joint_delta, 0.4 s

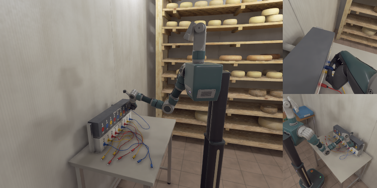R joints 18 16 19 86 -17 -87 101, 534 -472 153, 48 2 -88, -39 -89 -23, 0, tips 17 36 106, 18 57 108, 6 45 63, -10 43 56, -22 42 51. Torso joints 866. Base. Camera 411 1027 733, -1 -96 -27, -100 1 -2

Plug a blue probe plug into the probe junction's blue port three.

R515503498480497504502499t506529477i507472477m500500500r500500500l500500500
